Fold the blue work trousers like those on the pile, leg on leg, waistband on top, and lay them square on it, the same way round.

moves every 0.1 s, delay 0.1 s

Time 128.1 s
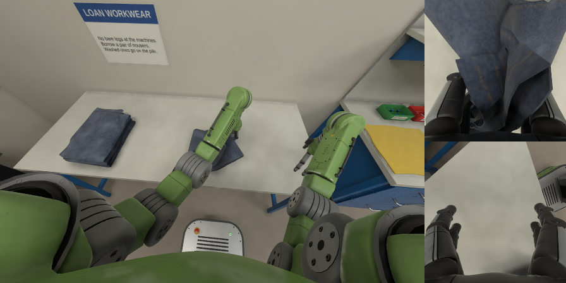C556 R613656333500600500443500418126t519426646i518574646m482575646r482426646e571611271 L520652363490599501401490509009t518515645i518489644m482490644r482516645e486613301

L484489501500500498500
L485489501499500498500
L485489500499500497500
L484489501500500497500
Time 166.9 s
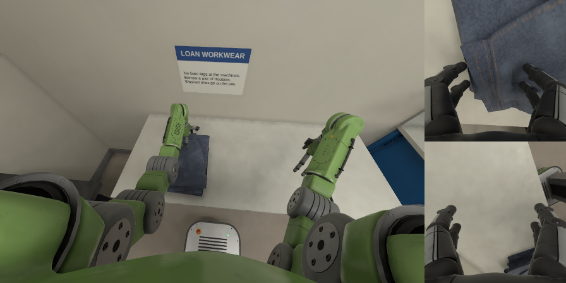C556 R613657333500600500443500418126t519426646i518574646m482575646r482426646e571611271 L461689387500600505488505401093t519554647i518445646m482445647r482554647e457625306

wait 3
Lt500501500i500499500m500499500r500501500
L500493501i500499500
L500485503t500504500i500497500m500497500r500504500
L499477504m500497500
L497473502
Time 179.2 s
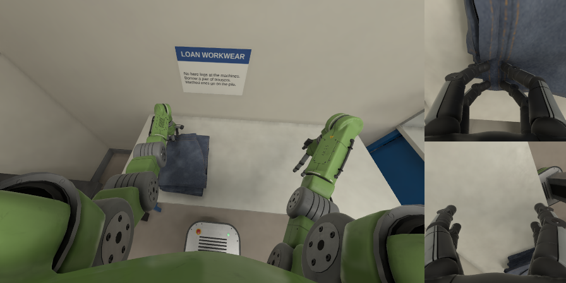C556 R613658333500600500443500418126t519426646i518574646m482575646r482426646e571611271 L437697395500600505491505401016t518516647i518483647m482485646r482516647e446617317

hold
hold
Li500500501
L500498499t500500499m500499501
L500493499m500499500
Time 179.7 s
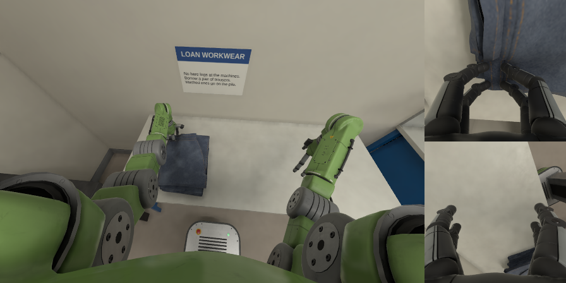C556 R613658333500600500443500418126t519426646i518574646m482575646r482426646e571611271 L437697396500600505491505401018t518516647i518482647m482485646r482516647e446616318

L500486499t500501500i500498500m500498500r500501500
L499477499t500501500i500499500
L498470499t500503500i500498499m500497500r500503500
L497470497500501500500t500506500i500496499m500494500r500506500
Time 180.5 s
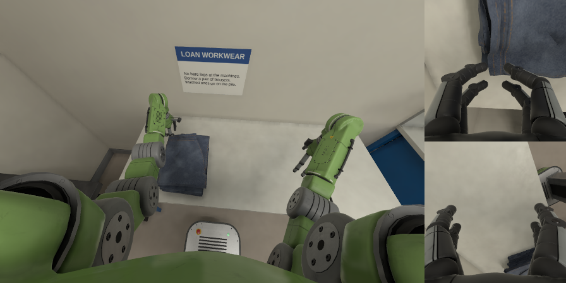C556 R613658333500600500443500418126t519426646i518574646m482575646r482426646e571611271 L436680395500600505488505401027t518522646i518479646m482478647r482521647e445615315

L483477485498504500500t500502500i500497500m500497500r500503500
L480479482498504500500t500507500i500492500m500493500r500507500
L479479482498504500500t500502500i500497500m500497500r500503500
L478483481498503500500t500507500i500492500m500492500r500508500
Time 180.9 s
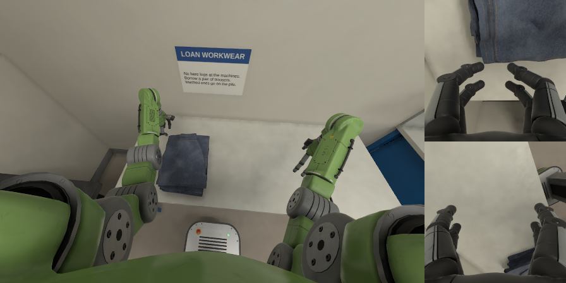C556 R613658333500600500443500418126t519426646i518574646m482575646r482426646e571611270 L429671390501600503483503402039t518528646i518473646m482472647r482528647e443615312

L478485481498503500500t500502500i500497500m500497500r500503500
L478487481498504500500t500507500i500493500m500493500r500507500
L480489482498504500500t500502500i500498500m500498500r500502500
L480491482499504501500t500507500i500493500m500493500r500507500
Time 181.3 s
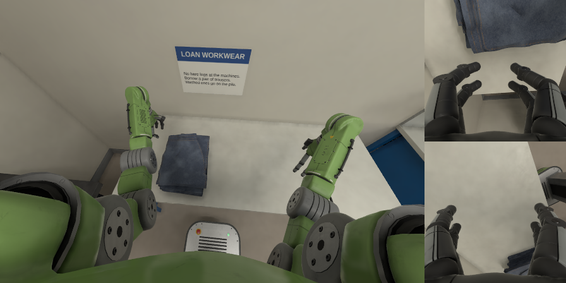C556 R613658333500600500443500418126t519426646i518574646m482575646r482426646e571611271 L420664382501600501478502402051t518533646i518467646m482467647r482533647e439614308

L480491481499504501500t500502500i500497500m500498500r500503500
L479491480499504500500t500507500i500492500m500493500r500508500
L478492480500504500500t500502500i500498500m500498500r500502500
L478493480500504500500t500507500i500493500m500492500r500507500
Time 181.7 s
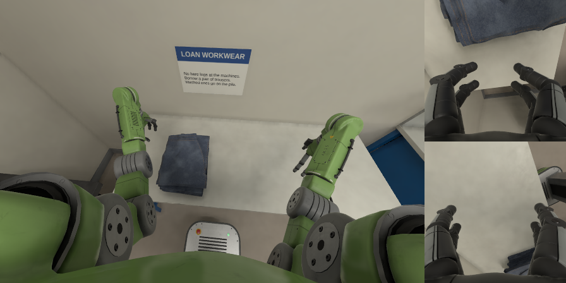C556 R613658333500600500443500418126t519426646i518574646m482575646r482426646e571611271 L412661375500600501472501404062t518539646i518461646m482462647r482539647e436614303

L478493480499504500500t500502500i500498500m500497500r500502500
L477494479499504500500t500507500i500493500m500492500r500507500
L477495478500505500500t500502500i500498500m500498500r500502500
L476495477500505500500t500507500i500493500m500493500r500507500
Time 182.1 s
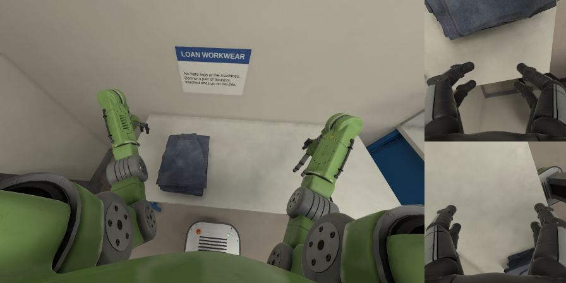C556 R613658333500600500443500418126t519426646i518574646m482575646r482426646e571611271 L402658367501600501467501406072t518544646i518456647m482456647r482544647e433613298

L476495476499504500500t500502500i500497500m500498500r500503500
L475496476499504500500t500507500i500492500m500493500r500508500
L476497477500504500500t500502500i500498500m500498500r500502500
L480498480500503500500t500507500i500493500m500493500r500507500
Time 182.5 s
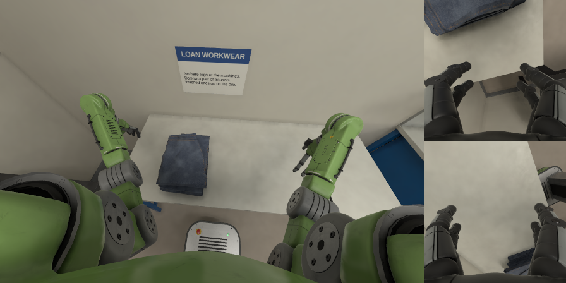C556 R613658334500600500443500418126t519426646i518574646m482575646r482426646e571611271 L392656358501600501461501408083t518550647i518450647m482451647r482550647e430613293

L485499485499502501500t500511500i500490500m500489500r500510500
L492499492t500514500i500484500m500484499r500516499
Lt500517500i500482500m500482499r500518499
L500500499500500500500t500510500
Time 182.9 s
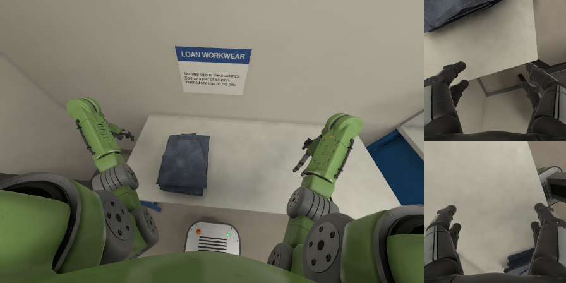C556 R613657334500600500443500418126t519426646i518574646m482575646r482426646e571611271 L386656352500600500457500410107t518562647i518439647m482439647r482561647e428612290

hold
Lt500504500r500502500
Lt500502500
hold
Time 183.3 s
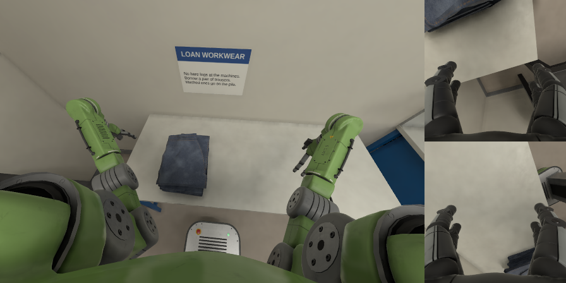C556 R613658334500600500443500418126t519426646i518574646m482575646r482426646e571611271 L386656352501600500457500410126t518573647i518426647m482426646r482574646e428612290

hold
L501499499
hold
hold
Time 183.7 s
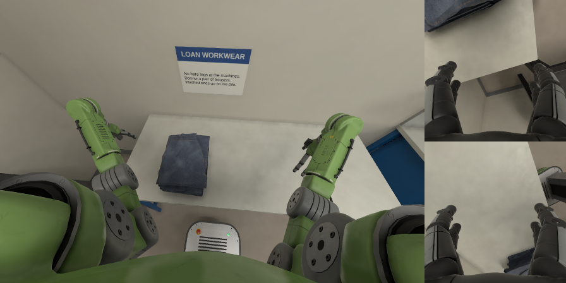C556 R613657334500600500443500418126t519426646i518574646m482575646r482426646e571611271 L386656352501600500457500410126t518574647i518426647m482426646r482574646e428612290

hold
hold
hold
hold
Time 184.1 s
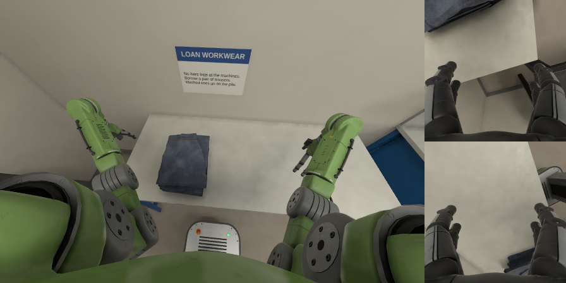C556 R613658334500600500443500418126t519426646i518574646m482575646r482426646e571611271 L386656352500600500457500410126t518574647i518426647m482426646r482574646e428612290

done
